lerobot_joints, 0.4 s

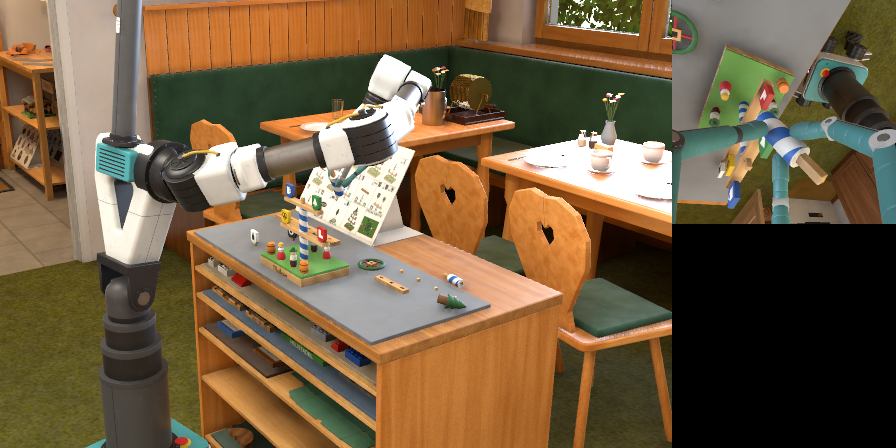R joints 127 56 -109 88 -50 101 49, 486 -220 1040, -29 31 -90, -91 21 36, 23, tips 0 -23 199, 14 5 197, -15 5 197. Torso joints 241. Base. Camera -986 -1655 1628, 68 66 -32, 70 -72 0
{"j1.pos": 127.2, "j2.pos": 56.1, "j3.pos": -109.4, "j4.pos": 87.9, "j5.pos": -49.7, "j6.pos": 100.8, "j7.pos": 49.1, "grip.pos": 13, "thumb_x.pos": 0.0, "thumb_y.pos": -23.4, "thumb_z.pos": 199.4, "index_x.pos": 14.2, "index_y.pos": 4.5, "index_z.pos": 196.9, "middle_x.pos": -15.0, "middle_y.pos": 4.9, "middle_z.pos": 197.2, "t1.pos": 240.6, "forward.pos": 0.0, "left.pos": 0.0, "turn_left.pos": 0.0}

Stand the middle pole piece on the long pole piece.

{"j1.pos": 119.8, "j2.pos": 35.6, "j3.pos": -112.7, "j4.pos": 72.8, "j5.pos": -33.6, "j6.pos": 106.2, "j7.pos": 61.2, "grip.pos": 5, "thumb_x.pos": 0.0, "thumb_y.pos": -23.9, "thumb_z.pos": 199.3, "index_x.pos": 0.4, "index_y.pos": 2.8, "index_z.pos": 193.0, "middle_x.pos": -1.1, "middle_y.pos": 3.0, "middle_z.pos": 193.2, "t1.pos": 239.5, "forward.pos": 0.0, "left.pos": -0.2, "turn_left.pos": 0.0}
